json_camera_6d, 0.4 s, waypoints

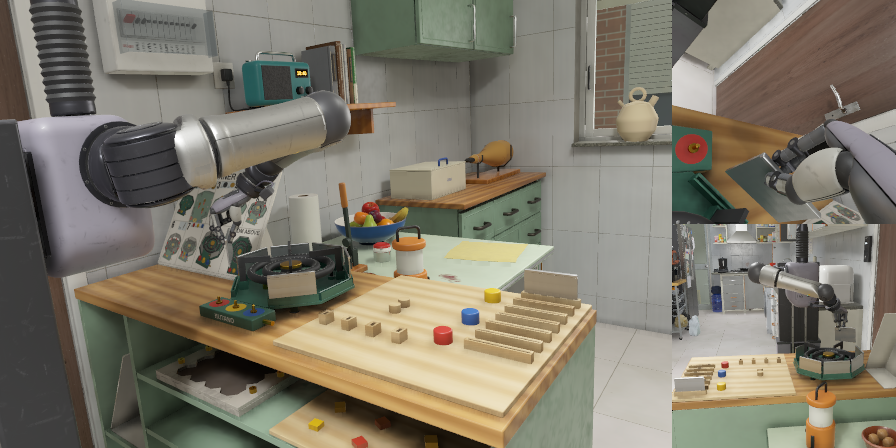R -240 32 1128, -3 95 30, -100 0 -7, 0, tips 12 33 104, 19 43 106, 4 44 105, -8 36 47. Base. Camera 390, -8 -98 -20
{"arm": {"position": [-0.240, 0.032, 1.128], "rotation": [0.066, 0.303, -0.951, -0.997, -0.005, -0.071], "gripper": 0.000, "thumb": [0.012, 0.033, 0.104], "index": [0.019, 0.043, 0.106], "middle": [0.004, 0.044, 0.105], "ring": [-0.008, 0.036, 0.047]}, "base": [0.000, 0.000, 0.000]}

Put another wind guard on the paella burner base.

{"arm": {"position": [-0.239, 0.070, 1.136], "rotation": [0.069, 0.305, -0.950, -0.997, -0.004, -0.074], "gripper": 0.000, "thumb": [0.015, 0.051, 0.096], "index": [0.017, 0.033, 0.101], "middle": [0.004, 0.036, 0.101], "ring": [-0.008, 0.035, 0.047]}, "base": [0.000, 0.000, 0.000]}
